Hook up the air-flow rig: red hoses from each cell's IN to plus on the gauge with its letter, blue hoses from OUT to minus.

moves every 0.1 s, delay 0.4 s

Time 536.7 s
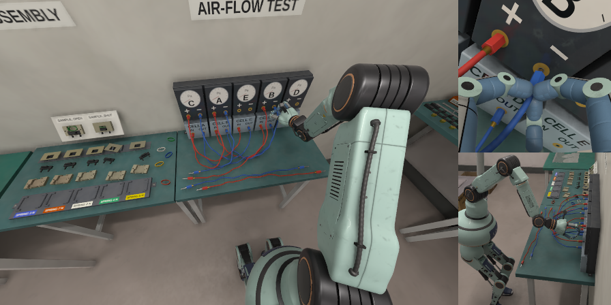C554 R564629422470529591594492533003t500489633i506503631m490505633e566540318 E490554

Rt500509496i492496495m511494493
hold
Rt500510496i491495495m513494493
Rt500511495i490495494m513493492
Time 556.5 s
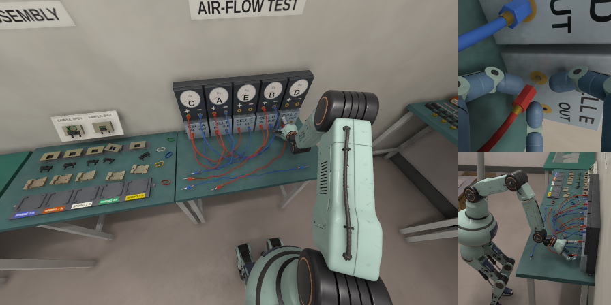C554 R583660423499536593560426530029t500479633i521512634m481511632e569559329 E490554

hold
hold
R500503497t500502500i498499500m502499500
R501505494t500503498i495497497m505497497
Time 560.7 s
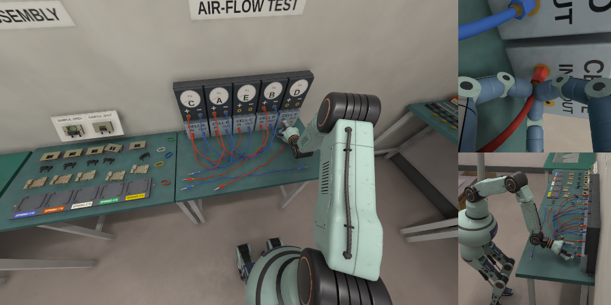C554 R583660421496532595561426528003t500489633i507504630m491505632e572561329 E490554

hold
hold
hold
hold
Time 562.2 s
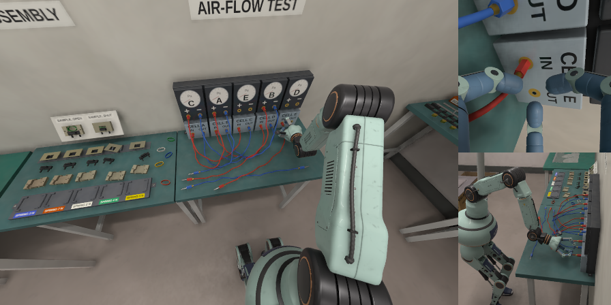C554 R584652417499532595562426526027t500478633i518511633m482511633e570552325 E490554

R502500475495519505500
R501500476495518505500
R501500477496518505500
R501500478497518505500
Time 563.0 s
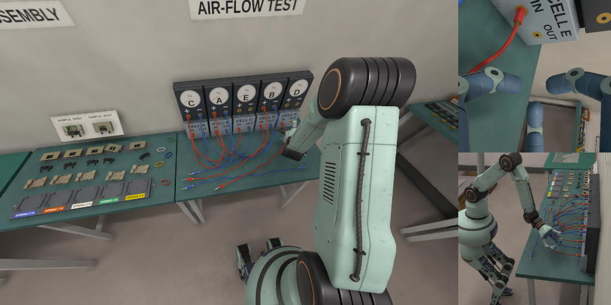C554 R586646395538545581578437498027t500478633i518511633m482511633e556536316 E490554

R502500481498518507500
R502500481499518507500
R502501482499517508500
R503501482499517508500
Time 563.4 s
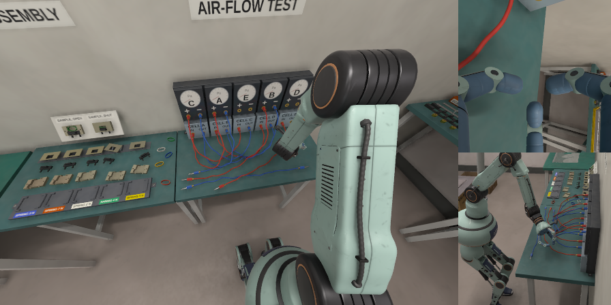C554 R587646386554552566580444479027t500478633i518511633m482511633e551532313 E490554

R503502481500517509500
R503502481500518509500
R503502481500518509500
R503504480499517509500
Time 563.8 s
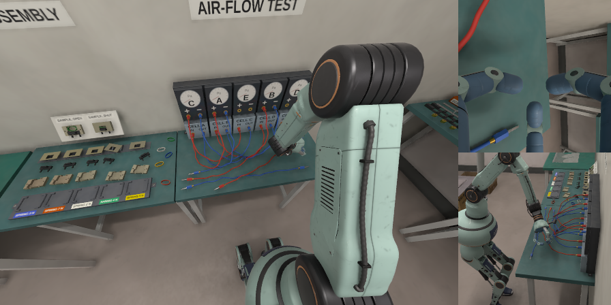C554 R588646377562560550578453459027t500478633i518511633m482511633e548530310 E490554

R504508480499517508500
R505511482499516508500
R505515487499515508500
R505518493499513506500
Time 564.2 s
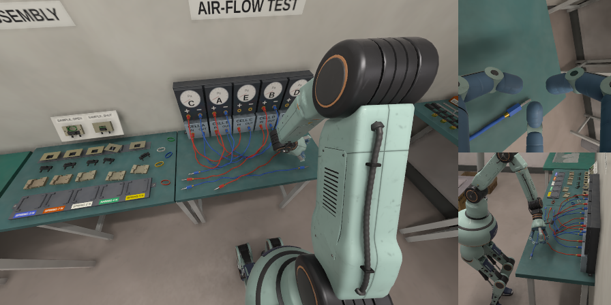C554 R589647369564569534571463440027t500478633i518511633m482511633e548527307 E490554

R504520498498508504500
R503518500498503502500
R502511500
hold
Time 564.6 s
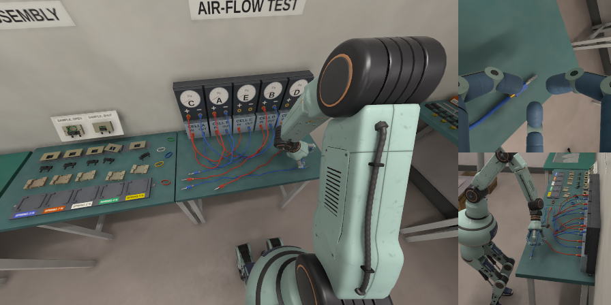C554 R591652361561577518559471425027t500478633i518511633m482511633e550528308 E490554

R500500500500500500500
hold
Rt500502500i499499500m501499500
R502504496t500504499i497498498m504498498
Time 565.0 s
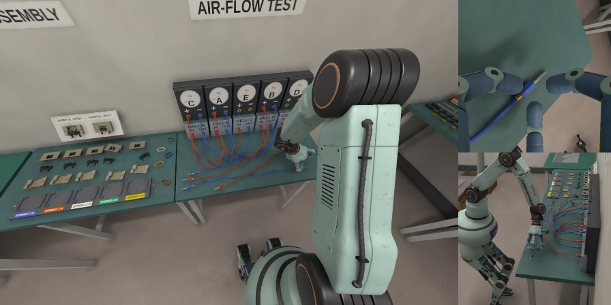C554 R592659360560579512554471421027t500478633i518511633m482511633e551533313 E490554

R505508492500501499500t500501500i500499500m501500500
R506512490501501500500t500502499i497498498m503498498
R505515491t500500501i500500501m499500501
R503515494
R501514497
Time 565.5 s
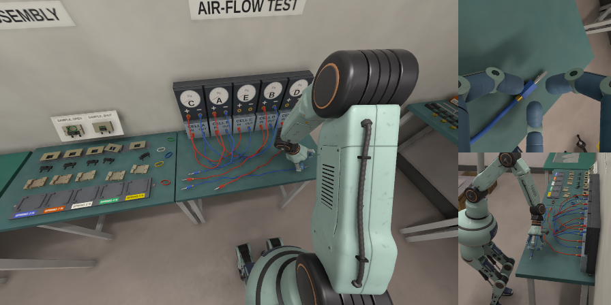C554 R593660360560579512554471421024t500480632i518510632m482510633e552533313 E490554

R500512499499500500500
R500510500
R500506500499500500500
Rt500505500i496498500m504497500
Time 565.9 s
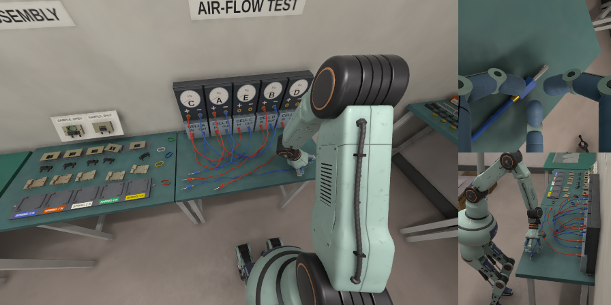C554 R595666356560579512554472420022t500481633i516509632m484509632e553536316 E490554

hold
Ri495498500
Rt500504500i495497500m504496500
Rt500499500i496497500m500498500
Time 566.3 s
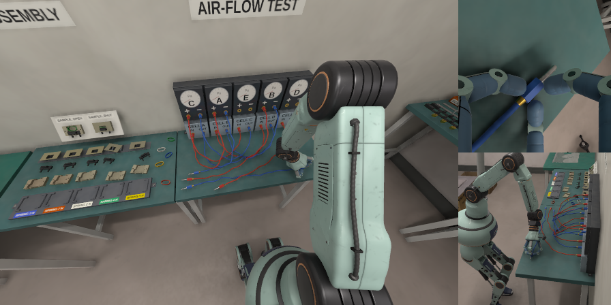C554 R595669356560579511553471420022t500482632i517509633m484511633e553538318 E490554

Ri496497500
Rt500501499i498499499m502498498
Rt500504498i496498497m504497497
Rm505497497
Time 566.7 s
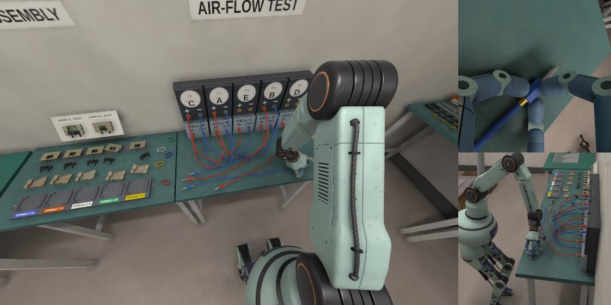C554 R594669356559580511554472421014t500486633i512507633m487509633e553538318 E490554

Ri495498497
Ri497498498m504496497
R501504499i498499499
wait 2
R501500499i499500501m504495497
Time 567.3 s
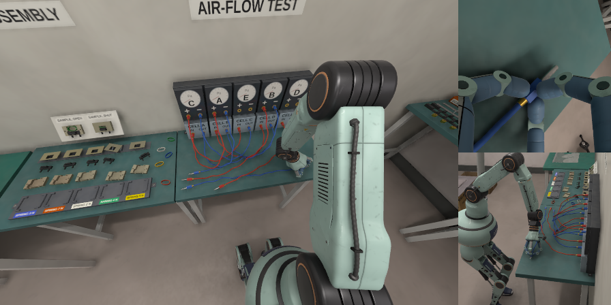C554 R594669356559580511554471421011t500486632i509505631m488509633e553538318 E490554

R501496499
R501491499
R501488500i501501502m503495498
R500491500m503495497
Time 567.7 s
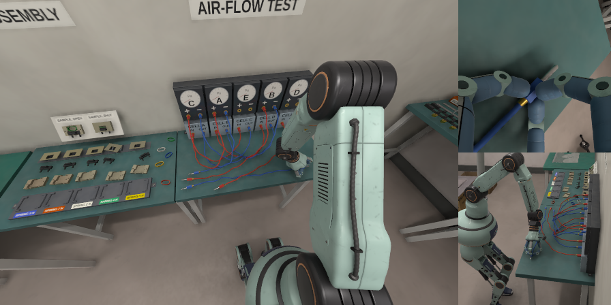C554 R594669356559580511553471420010t500486632i509505630m488509633e553539318 E490554

hold
Ri501500500
hold
R500499500i499499499m504495496
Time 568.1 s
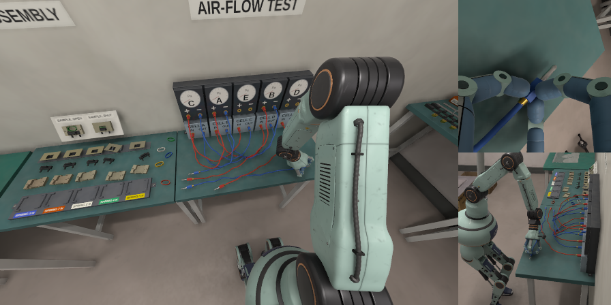C554 R595666356560579511554471421010t500486632i508505631m488508633e553536316 E490554

R500491500502499500500t500506497i497498498m506493495
R500483502503498499500t500506496i496497498m506493494
R501481507504493498500
R503484513504488498500i498498499
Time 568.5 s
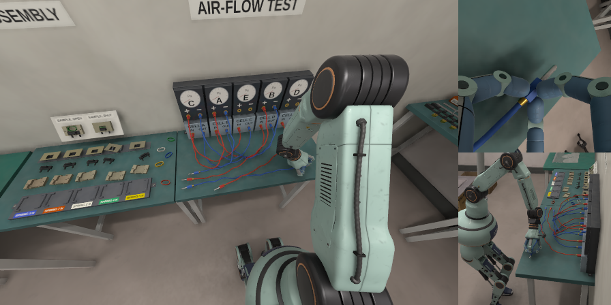C554 R595665356560579511554470421011t500486632i509506632m488508633e553536315 E490554

R504489518504485497500
R504494522504483497500i499500500m507493494
R503497524504482498500
R503498522503482498500t500507495i499499500m508492493
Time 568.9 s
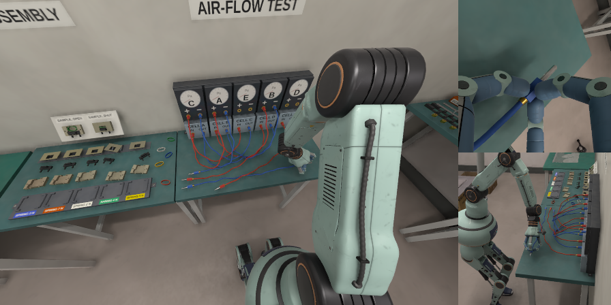C554 R595659357560578517557473423009t500486633i508504631m488508633e553531312 E490554

R504499522503481498500m507492493
R504500521502481499500m508491493
R504500521502481500500t500508494i498498499m509491491
R504500521502481500500t500509494i497498499m510490491
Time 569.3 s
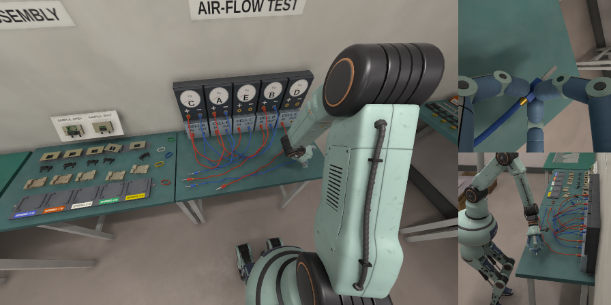C554 R596656366557574535573474437009t500486633i508504631m488508633e555530310 E490554

R504500521501481499500
R504500521500481499500
R503500521500481499500
R503500521500481499500t500508494i499499500m509491491
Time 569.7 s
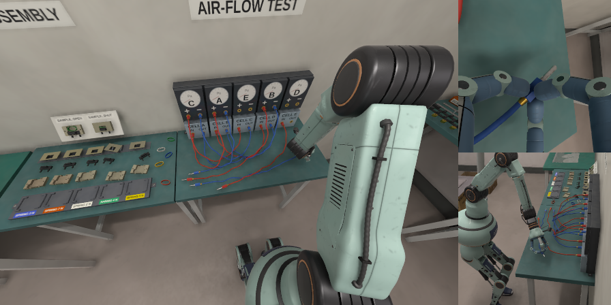C554 R598656376546572552587474458009t500486633i508504631m488508633e559531311 E490554

R503501521499481498500m510490491
R503501521499481497500t500509493
R503500521499482496500m510490490
R502501521498482495500t500508494i500500501m508491492
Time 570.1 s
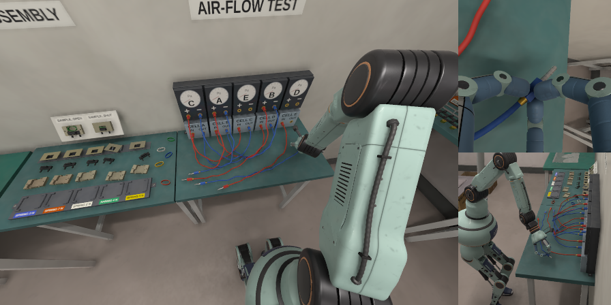C554 R599656385532571563595472483009t500486633i507504631m488508633e565533312 E490554

R502502522498482494500t500507495i501500501m507492493
R501502523498483493500
R501503524498483493500
R500503524498484493500
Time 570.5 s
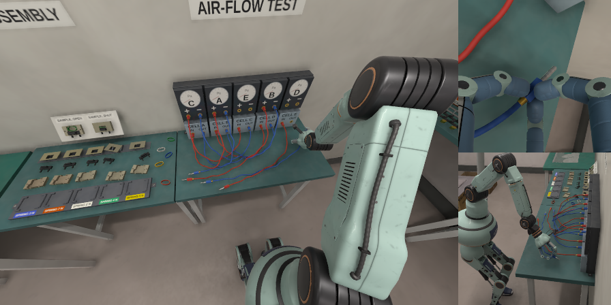C554 R601656394518571568594467510009t500486633i507504631m488508633e570536313 E490554

R499504523498485492500
R497505522499488493500
R496505521501492496500
R497504517502496498500
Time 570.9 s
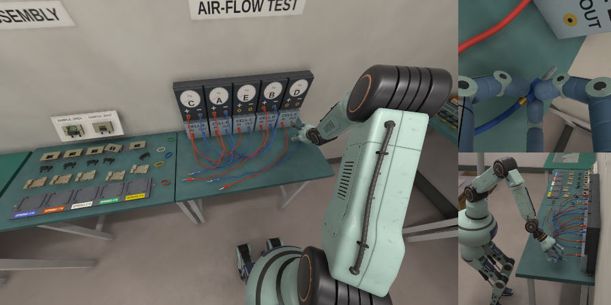C554 R602657404508572569585459534009t500486633i508504631m488508633e574541316 E490554

R498502510
hold
hold
R500500500
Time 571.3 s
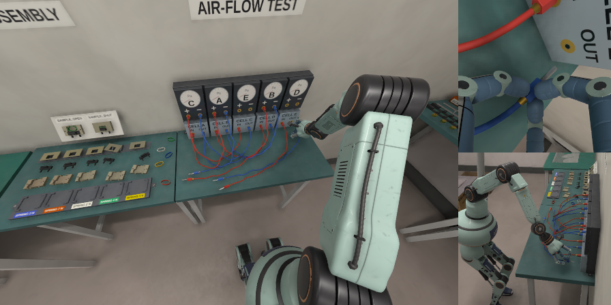C554 R601659414503573569573452548009t500486633i508504631m488508633e575547320 E490554

hold
hold
hold
hold
R499501504500499500500
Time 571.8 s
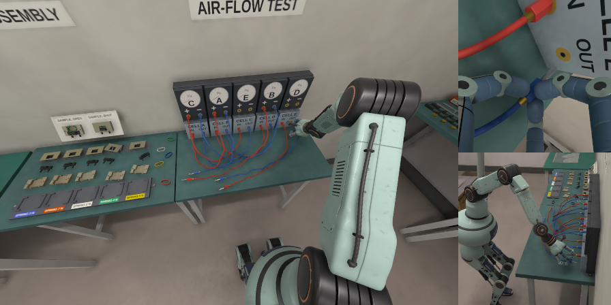C554 R600659417502572569572451548009t500486633i508504631m488508633e575548321 E490554

R498501508499498500500
R498502510499497500500
R498501510
R498500508500498500500
R499499506
R499500504
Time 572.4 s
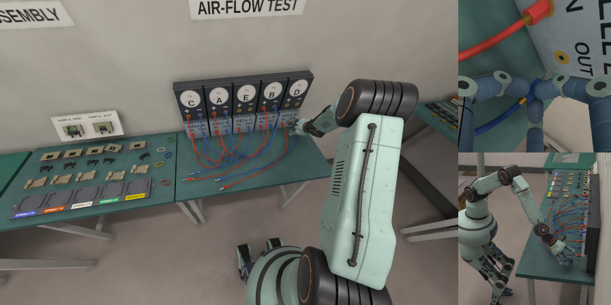C554 R600659418502572569572451550009t500486633i508504631m488508633e575550322 E490554

R499501505501500501500
R499501505505499505500
R500500503510498510500
R501500502515497512500
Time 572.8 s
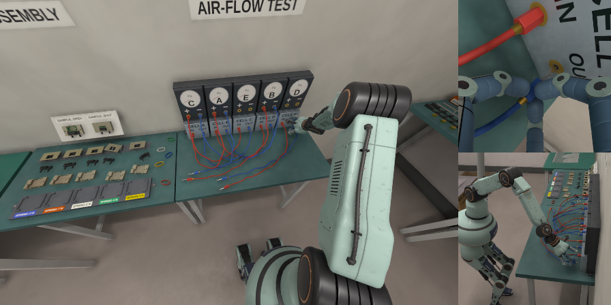C554 R599659422500572569570451552009t500486633i508504631m488508633e575552323 E490554

R501499503517498511500t500506496i495498496m508493494
R500499504517499510500t500504498i498499498m505495496
R500499504517500508500t500504497
R500499504511500504500t500505497i499500499m507495495
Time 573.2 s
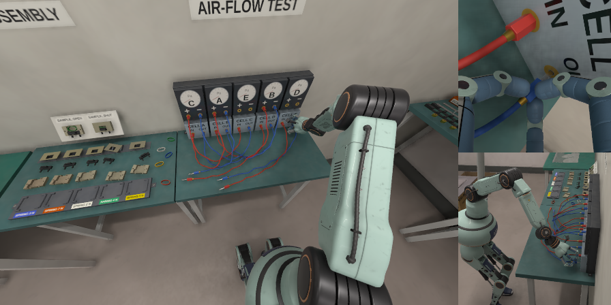C554 R598660424493567574573453549010t500486633i508504632m487508633e578554324 E490554

R500500504t500507495m508494494
Ri497499498m509494494
R499500503501500500500t500508495i497498498m510493493
Rt500509495i496498498m510492493
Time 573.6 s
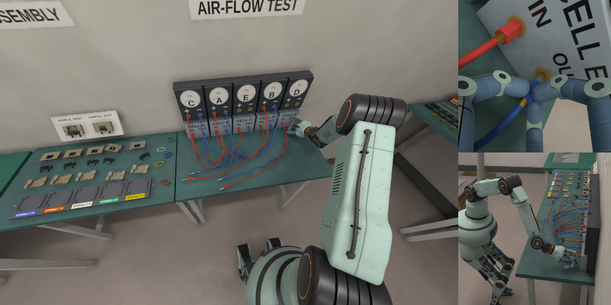C554 R598659425484546587579453539008t500485633i506503629m487507633e583561326 E490554

Ri497498498
Rt500510494i495497496m512491491
R499499504t500514490i491494491m516488486
Ri490494491m517488485
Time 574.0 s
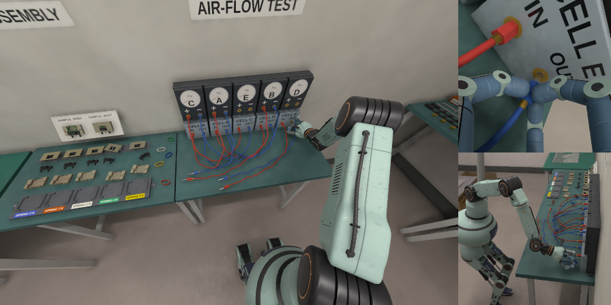C554 R598659425483542589580452538007t500485632i505503629m487508632e583562326 E490554

R499499505i491494492
R499500506i493495495
R498500506
R498500507i494496497
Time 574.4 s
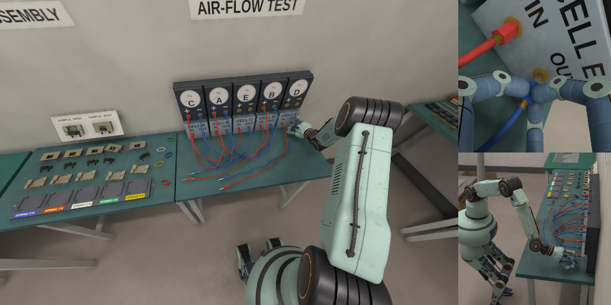C554 R598659425483542589580452537007t500485632i504502628m487508633e583562326 E490554

hold
hold
R500501501t500515489i495497498m518489484
hold
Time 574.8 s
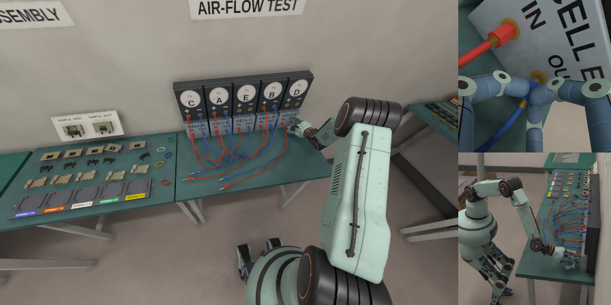C554 R598659427483542589580452537006t500485633i503501625m487507633e583563326 E490554

hold
hold
R500500500
Rt500515488i496496499
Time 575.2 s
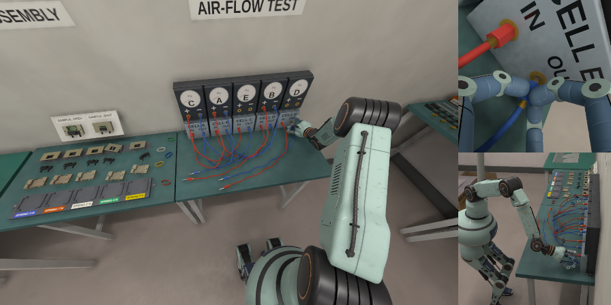C554 R598659427483542589580452537006t500485633i503502625m487508633e583563326 E490554

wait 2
Rm518489484
R500501502t500507495i498498500m509494494
R499501504t500499500i499500500m500500501
R499501505t500497500i502501500m498501500
R499501505t500495500i504502501m496503500
Rt500494500i510506503m494503500
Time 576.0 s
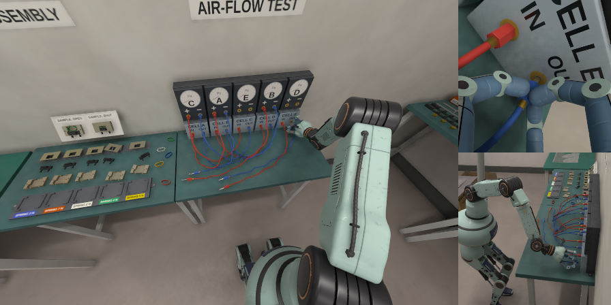C554 R598659427483542589580452538006t500486633i503502626m487508633e583563326 E490554

Ri511506505
Rt500499500i509505505m499500500
Rt500501500i506504504
R500501499501500501500
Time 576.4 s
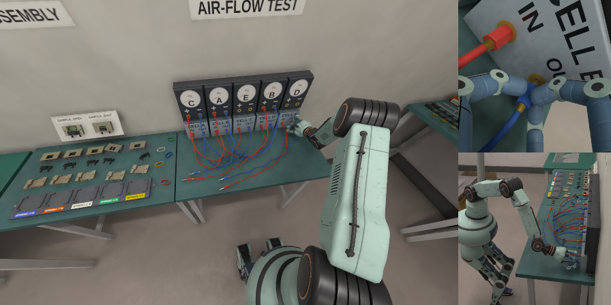C554 R598659428483542589580452537012t500482633i505503626m485509633e583563326 E490554

R501501498503500501500i502501502
R501501496504501501500
R502502493503502501500
R502502490503502501500i501500500
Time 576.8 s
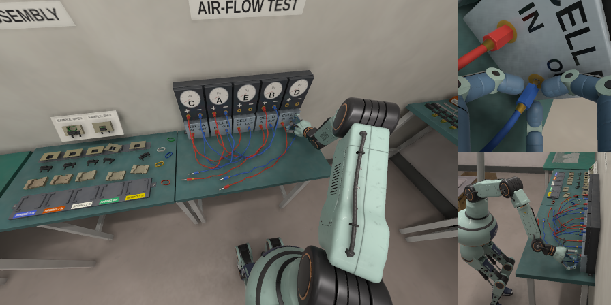C554 R598659428483542589580452537022t500480633i515509631m482510633e583564327 E490554

R503502488503502502500
R502501490
hold
R500500499
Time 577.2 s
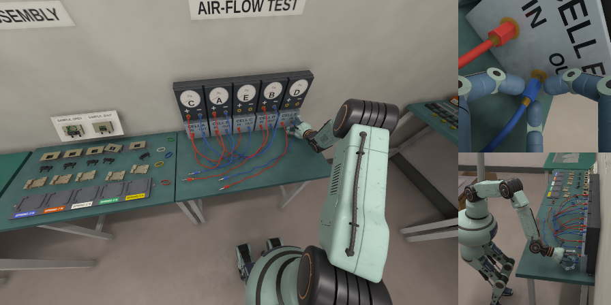C554 R598660426484537591581452534023t500480633i516509633m483510633e584565327 E490554

Rt500501500i499500500m501499500
Rt500505500i496498500m505497500
hold
Rt500505500i496498500m505497500
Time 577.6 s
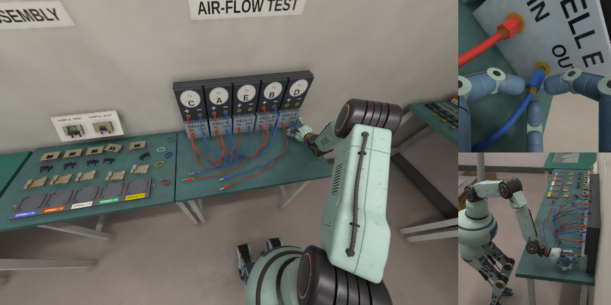C554 R599660422485535592582453532023t500480633i517509633m483510633e585564326 E490554

Rt500504500i496498500m505497500
Rt500504500i496498500m505497500
Rt500504500i496497500m505497500
Rt500505500i496497500m505497500
Rt500500499i495497500m501499499
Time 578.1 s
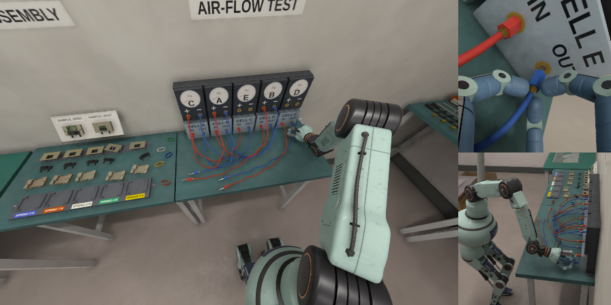C554 R599660422485535592582453532013t500486633i513507633m488507633e585564326 E490554

Rt500500499i495498500
Ri495498500
Rt500506497i495498496m507496495
Rt500506497
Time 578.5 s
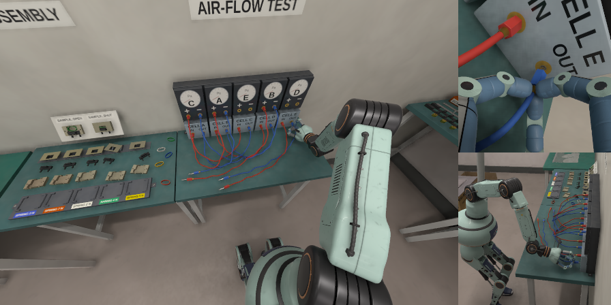C554 R599660422485535592582453532005t500489634i509505633m491506634e585564326 E490554

hold
hold
hold
hold
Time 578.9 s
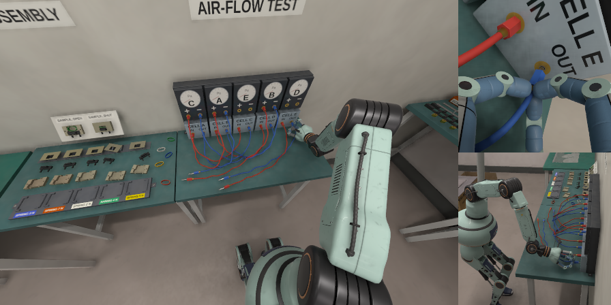C554 R599660422485535592582453532004t500488633i506504633m491505634e585564326 E490554

R500500503
R499500505
R498500508
R498501512
R498501514m507496496
R497500517i496498499m508496496
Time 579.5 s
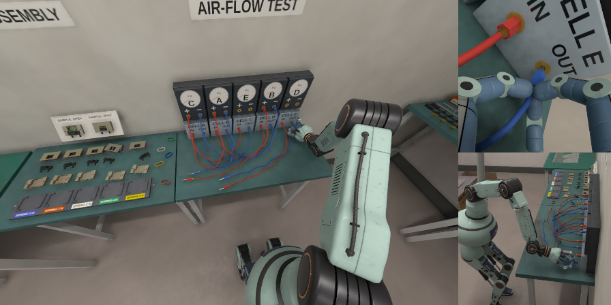C554 R599660423485535592582453532003t500489633i506504631m491505633e585564326 E490554

R496500520t500506498m509496496
R496501522t500507497i495497498m510496495
R497501515
Rt500508497i493496497m511495494
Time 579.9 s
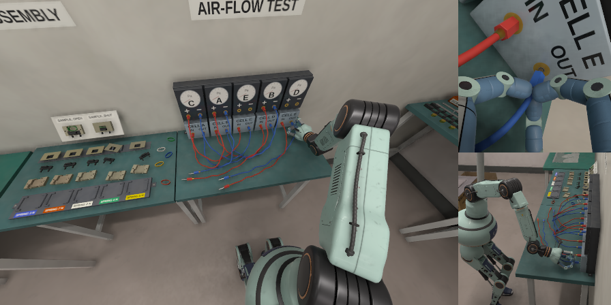C554 R599660425485535592582453532003t500488632i505503629m490504632e584565328 E490554

hold
Rt500509497i492496497m513494494
R497501515501500500500t500510496i491495496m513494493
R498501513m514494493
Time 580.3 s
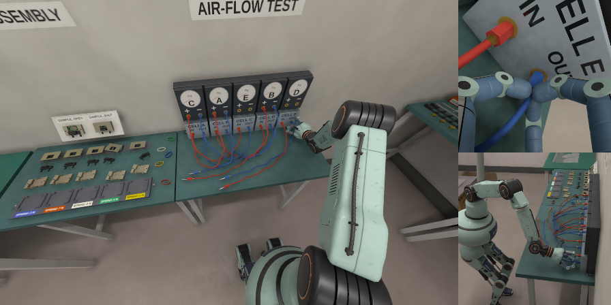C554 R598660427485535592582453532004t500488631i506503629m490504631e584566328 E490554

R498501509t500511496i490495495m515493492
R499501506t500511495i489494494m515493491
R499502503i490495494
R499502500t500509495i492496495m513494492
R500502497t500508496i493496496m511495493
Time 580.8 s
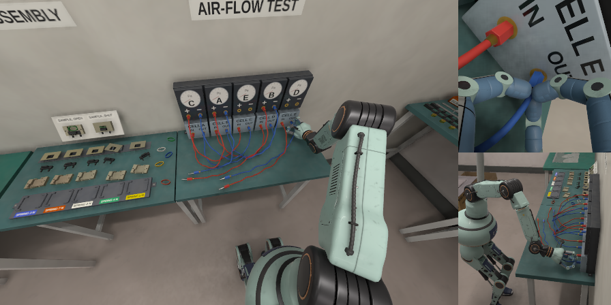C554 R599660427485535592582453531003t500488631i506503629m490504631e584566328 E490554

R501501496t500506496i494496496m510495494
R501501497t500506497i495497497m509495495
R501501497t500504497i497498498m507496495
Rt500498498i504502500m500501497
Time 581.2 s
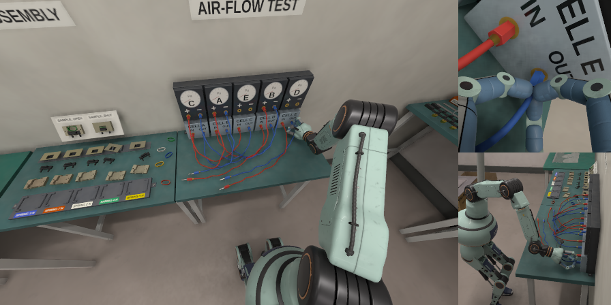C554 R599660425485535593582453531003t500489632i506504631m491505633e584565327 E490554

Rt500491500i511506502m493505499
Rt500490500i513508502m491506499
Rt500491500m490505500
Rt500496499m495503500
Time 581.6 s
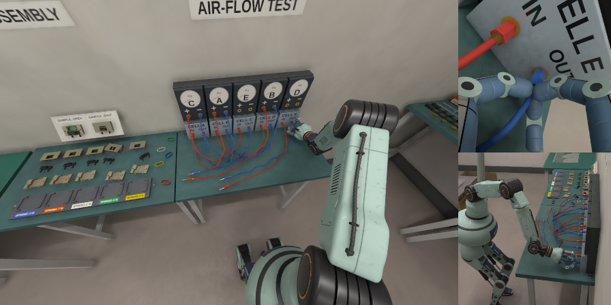C554 R599660425485534593582452531002t500489634i505503631m491505634e584565327 E490554

Rm498501500
Ri501500500
hold
hold
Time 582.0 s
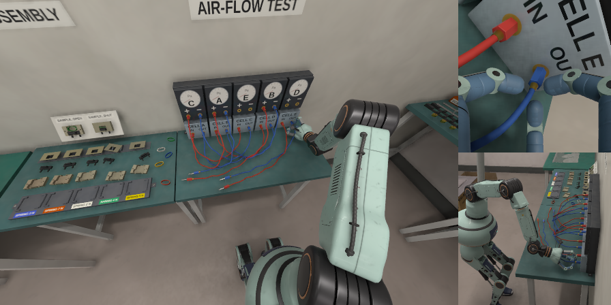C554 R599660424485535593582453531025t500479633i517510633m482510632e584565327 E490554

R500499499
R500497497t500499501i501501500m499501501
R501491495t500489502i512507503m488506504
R501482493500501500500t500485509i520512514m480511514
R501474488499502500500t500481513
R501468481497504499500t500487511
R496472469492505500500
